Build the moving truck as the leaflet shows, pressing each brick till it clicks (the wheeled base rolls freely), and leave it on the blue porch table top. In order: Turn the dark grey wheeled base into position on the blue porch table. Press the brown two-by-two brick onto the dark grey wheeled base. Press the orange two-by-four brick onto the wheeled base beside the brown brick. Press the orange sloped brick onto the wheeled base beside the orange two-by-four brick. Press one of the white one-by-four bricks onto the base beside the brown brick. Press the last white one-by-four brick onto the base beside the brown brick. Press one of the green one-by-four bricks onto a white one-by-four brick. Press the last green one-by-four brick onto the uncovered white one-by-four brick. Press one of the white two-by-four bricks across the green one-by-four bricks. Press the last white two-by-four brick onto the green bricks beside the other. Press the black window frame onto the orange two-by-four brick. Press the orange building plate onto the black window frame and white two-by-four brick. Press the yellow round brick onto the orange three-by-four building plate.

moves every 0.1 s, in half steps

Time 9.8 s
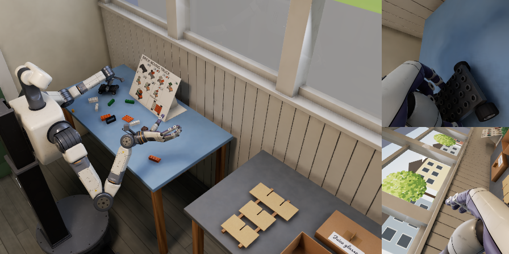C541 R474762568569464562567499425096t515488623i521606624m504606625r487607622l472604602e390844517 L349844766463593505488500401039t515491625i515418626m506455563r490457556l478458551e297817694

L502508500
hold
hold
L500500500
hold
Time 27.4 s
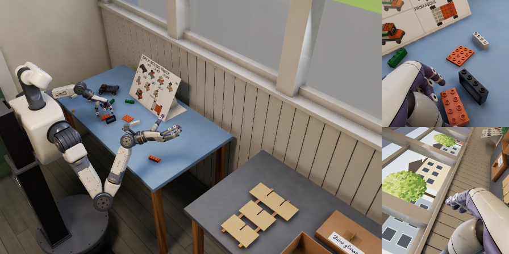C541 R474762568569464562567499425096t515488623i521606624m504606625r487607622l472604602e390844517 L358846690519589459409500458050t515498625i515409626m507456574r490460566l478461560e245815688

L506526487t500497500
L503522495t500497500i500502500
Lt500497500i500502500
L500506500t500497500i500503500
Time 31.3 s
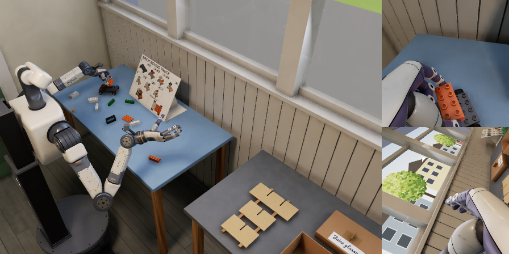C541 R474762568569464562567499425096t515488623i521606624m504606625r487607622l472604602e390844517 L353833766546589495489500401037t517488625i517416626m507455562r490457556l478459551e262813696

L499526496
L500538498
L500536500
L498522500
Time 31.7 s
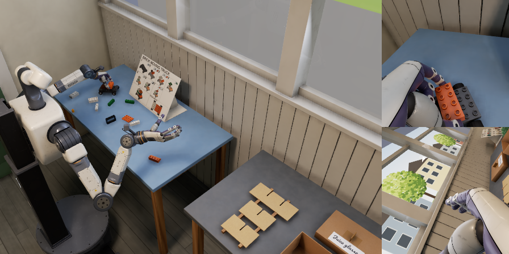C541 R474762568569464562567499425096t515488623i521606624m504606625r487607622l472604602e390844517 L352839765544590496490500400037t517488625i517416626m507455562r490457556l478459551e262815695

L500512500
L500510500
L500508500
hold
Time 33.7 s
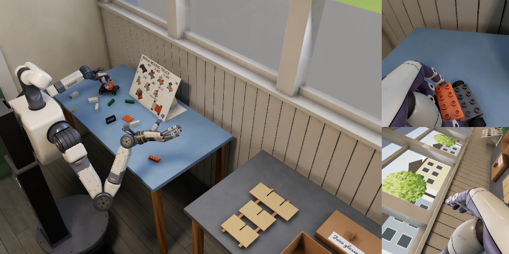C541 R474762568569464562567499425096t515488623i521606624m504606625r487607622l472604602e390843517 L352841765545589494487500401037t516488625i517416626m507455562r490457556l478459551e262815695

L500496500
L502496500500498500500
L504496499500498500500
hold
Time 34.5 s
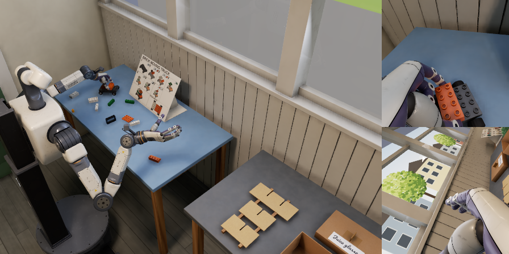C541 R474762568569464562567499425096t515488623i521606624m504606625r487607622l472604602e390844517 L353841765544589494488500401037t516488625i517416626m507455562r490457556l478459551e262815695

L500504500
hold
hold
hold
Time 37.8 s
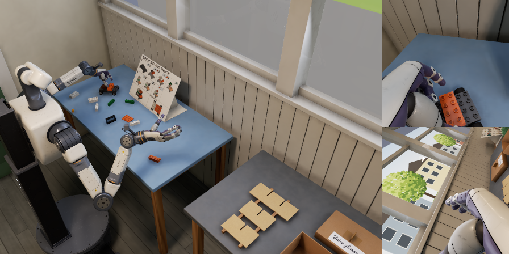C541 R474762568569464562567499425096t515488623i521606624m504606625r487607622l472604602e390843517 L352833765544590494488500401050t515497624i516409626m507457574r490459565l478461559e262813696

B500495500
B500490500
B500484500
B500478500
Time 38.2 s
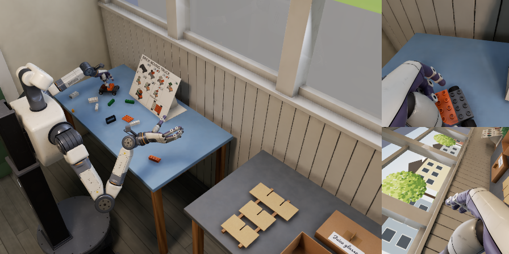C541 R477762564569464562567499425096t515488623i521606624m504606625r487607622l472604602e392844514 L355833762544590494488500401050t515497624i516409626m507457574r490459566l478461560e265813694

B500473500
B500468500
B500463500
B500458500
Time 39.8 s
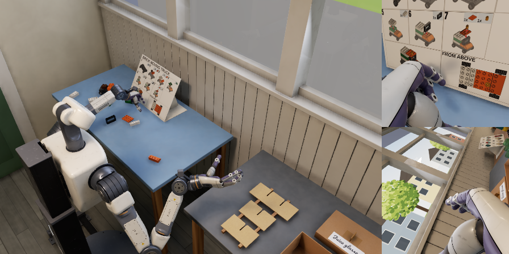C541 R542762494570464562566499425096t515488623i521606624m504606625r487607622l472604602e454843447 L421833692544590494487500401050t515497624i516409626m507457574r490459566l478461560e328813626

B500422500
B500422500
B500422499
B500423499
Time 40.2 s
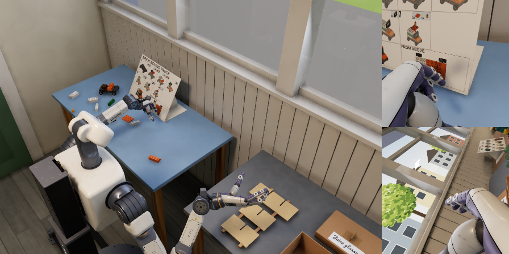C541 R564762470570464562566499425096t515488623i521606624m504606625r487607622l472604602e476843423 L443833668544590494487500401050t515497624i516409626m507457574r490459566l478461560e350813603

B500424499
B500425500
B500427500
B500429500
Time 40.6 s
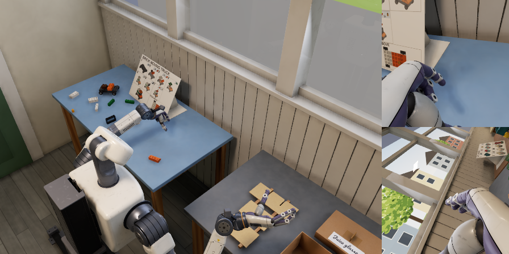C541 R584762447570464562566499425096t515488623i521606624m504606625r487607622l472604602e497843400 L464833645544590494487500401050t515497624i516409626m507457574r490459566l478461560e371813580

B500432500
B500435500
B501438499
B501442499
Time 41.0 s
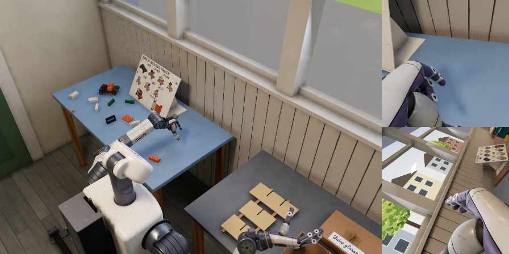C541 R603762427570464562566499425096t515488623i521606624m504606625r487607622l472604602e516843379 L483833625544590494487500401050t515497624i516409626m507457574r490459566l478461560e390813560

B500446500
B500451500
B500455500
B500460500
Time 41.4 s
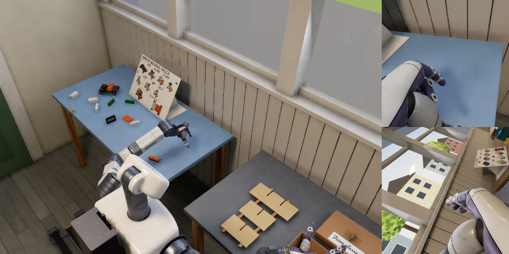C541 R616762412570464562566499425096t515488623i521606624m504606625r487607622l472604602e530843364 L496833611544590494487500401050t515497624i516409626m507457574r490459566l478461560e404813544

B500464500
B500469499
B500475500
B500480500
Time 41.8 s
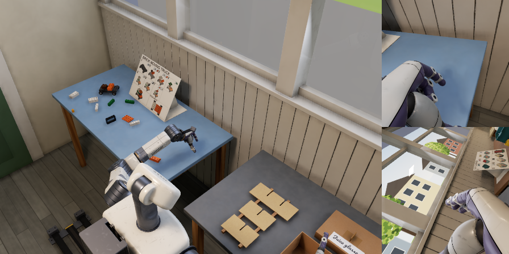C541 R625762403570464562566499425096t515488623i521606624m504606625r487607622l472604602e539843354 L504833602544590494487500401050t515497624i516409626m507457574r490459566l478461560e413813534

B500486500
B500491500
hold
hold
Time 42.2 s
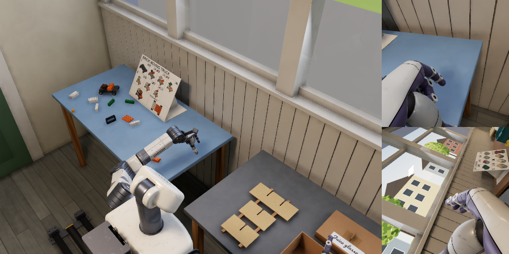C541 R627762401570464562566499425096t515488623i521606624m504606625r487607622l472604602e542843351 L506833599544590494487500401050t515497624i516409626m507457574r490459566l478461560e416813531

hold
hold
hold
hold
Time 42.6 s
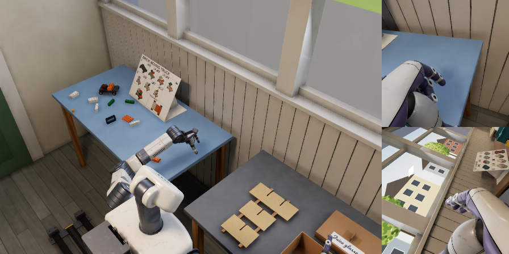C541 R627762401570464562566499425096t515488623i521606624m504606625r487607622l472604602e542844351 L506833599544590494487500401050t515497624i516409626m507457574r490459566l478461560e416813531

hold
L498500500500498500500t500502500i500498500
L483494497500488500500t500506500i500494500
L464490492500476502500
L432488486501456504500
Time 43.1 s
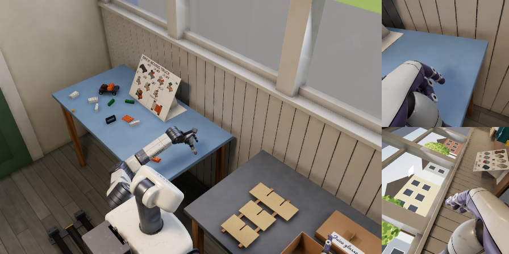C541 R627762401570464562566499425096t515488623i521606624m504606625r487607622l472604602e542844351 L503832599544590498495500400057t515502624i516404626m507457574r490459566l478461560e414813531

L407492481499440506500
L388496478497428507500
L384502477497426507500
L382510477497424507500
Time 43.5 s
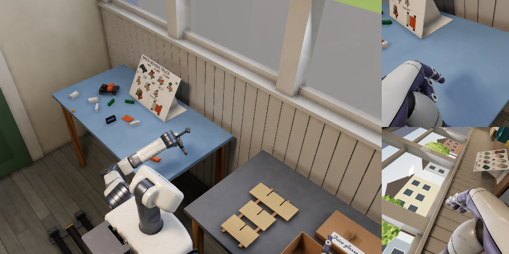C541 R627762401570464562566499425096t515488623i521606624m504606625r487607622l472604602e542843351 L483831596538591515537500407059t515503624i516403626m507457574r490459566l478461560e404813527

L380514477495426507500e467498484
L380518479495428507500e471498485
L382520479495432507500e473500485
L393526481495440505500e474506482
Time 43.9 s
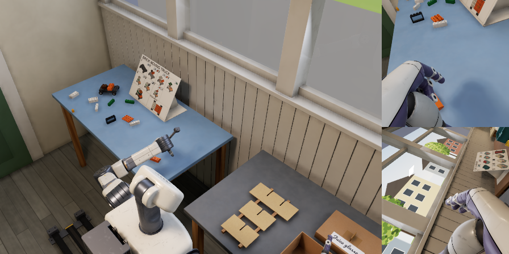C541 R626762401570464562566499425096t515488623i521606624m504606625r487607622l472604602e542843351 L460834592524593528576500435059t515503624i516403626m507457574r490459566l478461560e397813524

L405526483494450503500
L427524489494468503500
L450520493
L473512497
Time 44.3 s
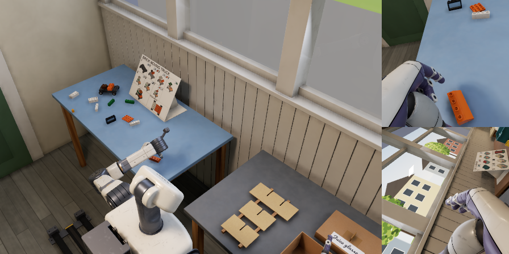C541 R627762401570464562566499425096t515488623i521606624m504606625r487607622l472604602e542844351 L445838590516594530589500454059t515503624i516403626m507457574r490459566l478461560e392814520

hold
hold
hold
L503518508t500495500i500504500
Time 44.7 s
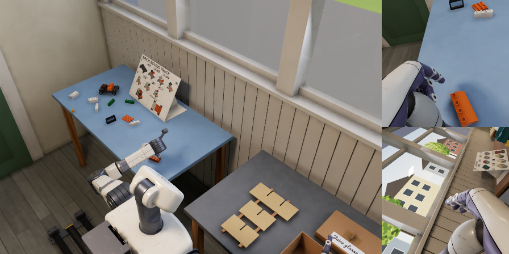C541 R627762401570464562566499425096t515488623i521606624m504606625r487607622l472604602e542844351 L444839590516594530589500454059t515503624i516403626m507457574r490459566l478461560e391814519

L507534515
L510548519i500504500
L510546519t500496500i500504500
L506536511t499496500i499504500
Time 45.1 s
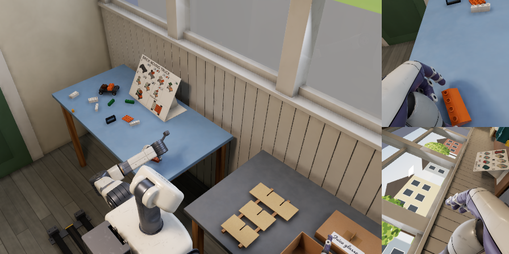C541 R627762401570464562566499425096t515488623i521606624m504606625r487607622l472604602e542844351 L445847593516594530589500454051t515498625i516408626m507457574r490459566l478461560e394816519

L503522506t500496500i500504500
L500510502t500496500i500504500
L500504500t500496500
Lt500496500i500504500
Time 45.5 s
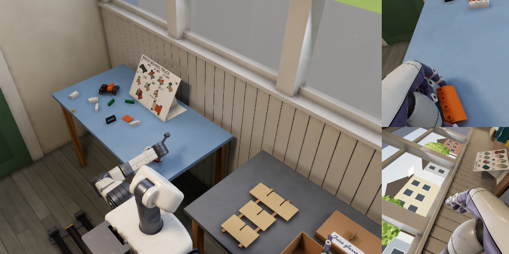C541 R627762401570464562566499425096t515488623i521606624m504606625r487607622l472604602e542844351 L445850594516594530589500454043t515493625i515414626m507457574r490459566l478461560e395818519

Lt500496500i500504500
Lt500496500
Lt500498500i500502500
Lt500493500i500507500m500500498r500500499l501500498
L500492500t501487499i501513499m500500497r500500497e497492505
L500480500t501486499i501514499m500500497l501500497e498486509
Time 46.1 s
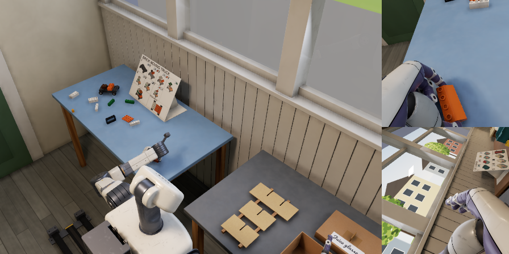C541 R627762401570464562566499425096t515488623i521606624m504606625r487607622l472604602e542844351 L445849594516594530589500454039t515490624i515416626m507457572r490459564l479461558e395817519

L500456500t501485499i501515499m500500497r500500497
L500434500m500500497r500500497l501500498
L500422500m500500497l501500498
L500422500m500500497r500500497l500500498
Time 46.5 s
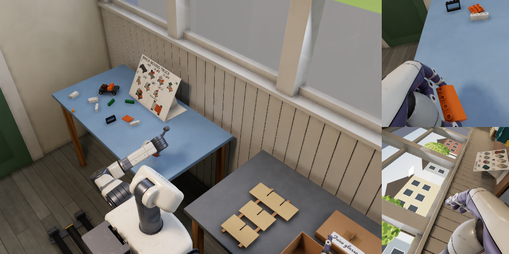C541 R627762401570464562566499425096t515488623i521606624m504606625r487607622l472604602e542844351 L445836594516594530589500454039t515490625i515417626m507456568r490460561l479461555e394813521

L500438500
L500458500t501485499m500500497r500499497l500500498
L500476500
Lm500500497r500499498l500499498
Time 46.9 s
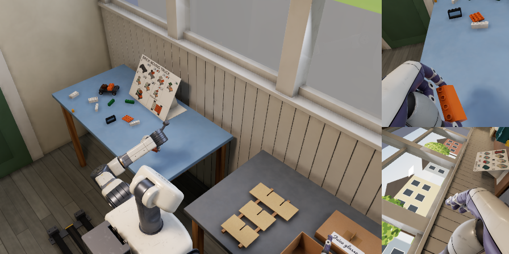C541 R627762401570464562566499425096t515488623i521606624m504606625r487607622l472604602e542844351 L445829594516594530589500454039t515490625i515417626m507456565r490459558l479460553e395811524

hold
hold
Lm500499499r500499499l500499499
B500503500
B500508500
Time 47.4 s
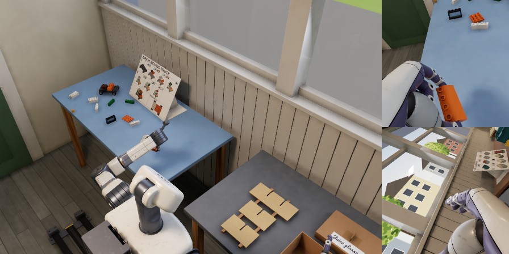C541 R626762401570464562566499425096t515488623i521606624m504606625r487607622l472604602e542844351 L445828594516594530589500454039t515490625i515417626m507456563r490458556l478459551e395810524

B500514500
B500519500
B500524500
B500530500
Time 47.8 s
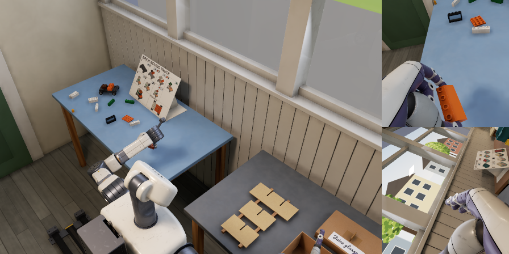C541 R621762408570464562566499425096t515488623i521606624m504606625r487607622l472604602e537843356 L440828600516594530589500454039t515490625i515417626m507455563r490458556l478459551e390810530

B500536500
B500541500
B500545500
B500549501
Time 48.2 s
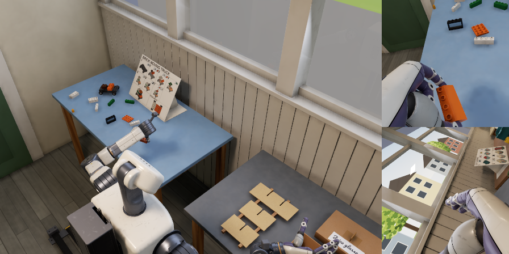C541 R609762420570464562566499425096t515488623i521606624m504606625r487607622l472604602e526844369 L428829613516594530589500454039t515490625i515417626m507455563r490458556l478459551e379810542

B500554501
B499558500
B499562500
B500565500
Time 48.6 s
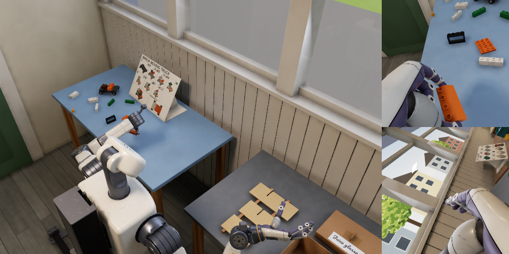C541 R592762438570464562566499425096t515488623i521606624m504606625r487607622l472604602e510844386 L411828631516594530589500454039t515490625i515417626m507455563r490458556l478459551e363810559

B500568500
B500571500
B500573501
B500574501
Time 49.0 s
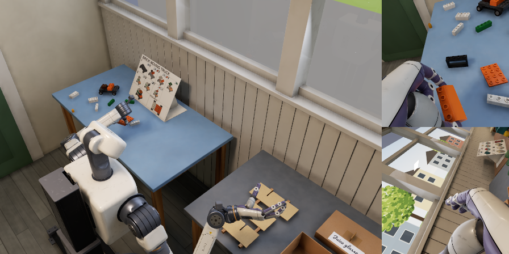C541 R572762461570464562566499425096t515488623i521606624m504606625r487607622l472604602e490844408 L390829653516594530589500454039t515490625i515417626m507455563r490458556l478459551e343810580

B500576500
B500578500
B500578500
B500579500
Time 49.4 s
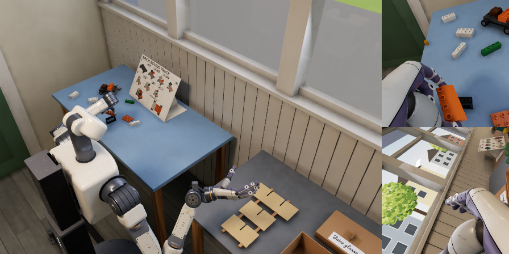C541 R550762484570464562566499425096t515488623i521606624m504606625r487607622l472604602e469844431 L369829677516594530589500454039t515490625i515417626m507455563r490458556l478459551e321810604

B499577500
B499578501
B500577501
B501575500
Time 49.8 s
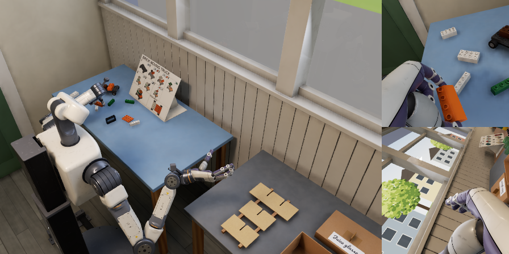C541 R528762508569464562566499425096t515488623i521606624m504606625r487607622l472604602e447844455 L346829700516594530589500455039t515490625i515417626m507455563r490458556l478459551e299810627

B500573500
B500571500
B500568501
B500565500
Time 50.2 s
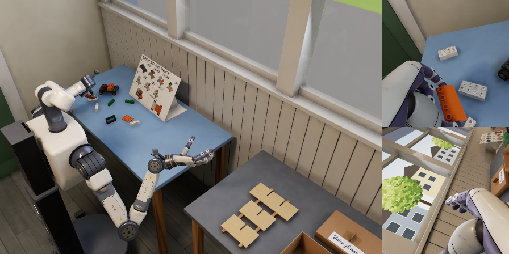C541 R509762530569464562566499425096t515488623i521606624m504606625r487607622l472604602e427844477 L327829721516594530589500455039t515490625i515417626m507455563r490458556l478459551e279810649

B500563500
B500559500
B500555501
B500550500
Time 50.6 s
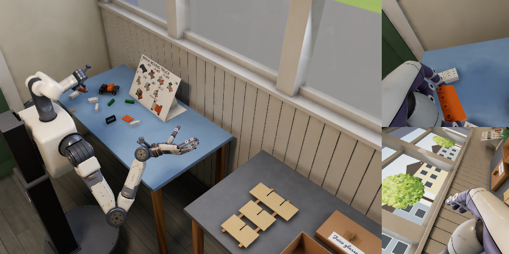C541 R492762548569464562567499425096t515488623i521606624m504606625r487607622l472604602e410844495 L310829739516594530589500455039t515490625i515417626m507455563r490458556l478459551e262810667

B500546500
B500541500
B500536501
B500530500
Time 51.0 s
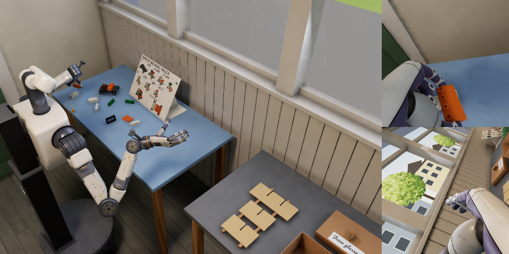C541 R481762560569464562567499425096t515488623i521606624m504606625r487607622l472604602e398844508 L299829751516594530589500455039t515490625i515417626m507455563r490458556l478459551e250810680

B500525500
B500519500
B500514500
B500508500
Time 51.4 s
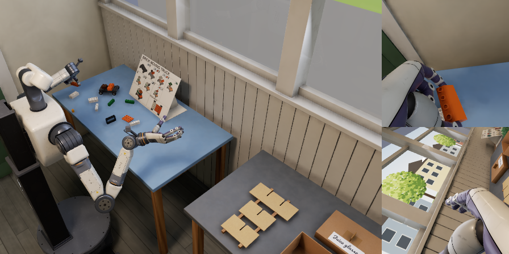C541 R476762565569464562567499425096t515488623i521606624m504606625r487607622l472604602e392844514 L294829757516594530589500455039t515490625i515417626m507455563r490458556l478459551e245810686

hold
hold
L512494500500512500500
L525492504500528500500
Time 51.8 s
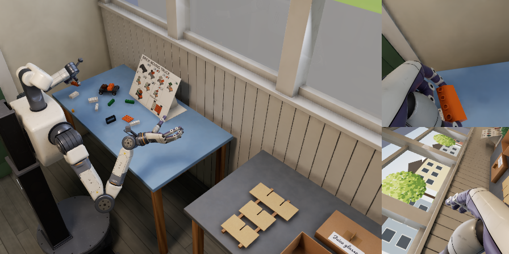C541 R476762565569464562567499425096t515488623i521606624m504606625r487607622l472604602e392844515 L295828757517594529587500451039t515490625i515417626m507455563r490458556l478459551e244810687

L544490508500548500500
L561490511500562500500
L577490512500574500500
L590492514500578498500e498484509
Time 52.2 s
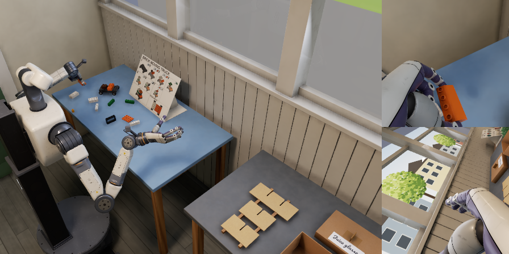C541 R476762565569464562567499425096t515488623i521606624m504606625r487607622l472604602e392844515 L308826758527594520559500420039t515490625i515417626m507455563r490458556l478459551e242808687

L603498516500580498500
L613502518500578498500
L619506519500570498500
L621510518500560498500
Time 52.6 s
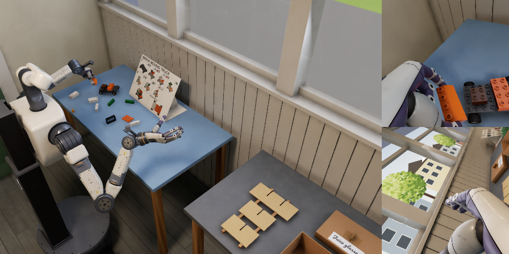C541 R476762565569464562566499425096t515488623i521606624m504606625r487607622l472604602e392844515 L330827761533594503514499401039t515490625i515417626m507455563r490458556l478459551e248808691

L621514516500548498500
L621518516502538498500
L612518514502526498500
L600520512500516500500
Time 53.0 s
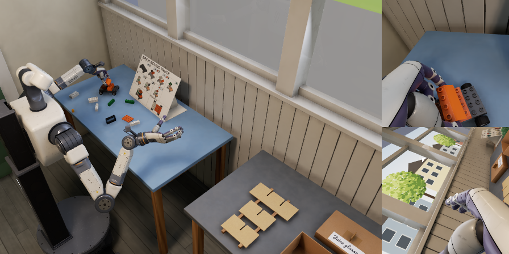C541 R476762565569464562566499425096t515488623i521606624m504606625r487607622l472604602e392844515 L352830763534594496491499400039t515490625i515417626m507455563r490458556l478459551e266811695

L577518508500508500500
L552516505
L525510502
hold
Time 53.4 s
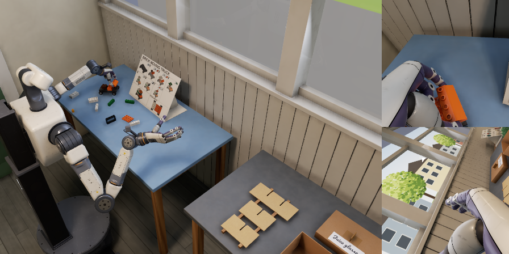C541 R476762565569464562567499425096t515488623i521606624m504606625r487607622l472604602e392844515 L361833764533594495488498401039t515490625i515417626m507455563r490458556l478459551e277813696

hold
hold
L498504502
L496510503
L496526503502500502500
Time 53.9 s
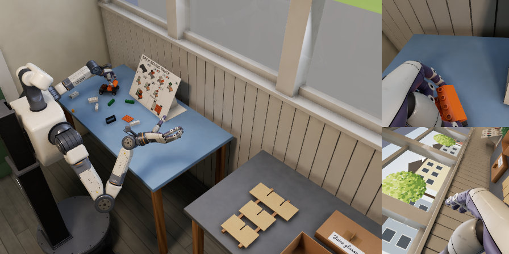C541 R476762565569464562567499425096t515488623i521606624m504606625r487607622l472604602e392844515 L360834764534594495488499401039t515490625i515417626m507455563r490458556l478459551e276813696

L496538503
L498534500500500500500
L496520501
L498508500
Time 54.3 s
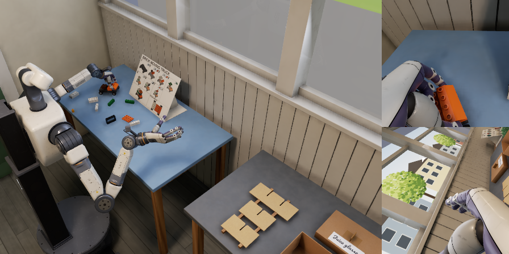C541 R476762565569464562567499425096t515488623i521606624m504606625r487607622l472604602e392844515 L360840765533594495489499401039t515490625i515417626m507455563r490458556l478459551e275815695

L498506500
L500508500
L500508500
L500506500
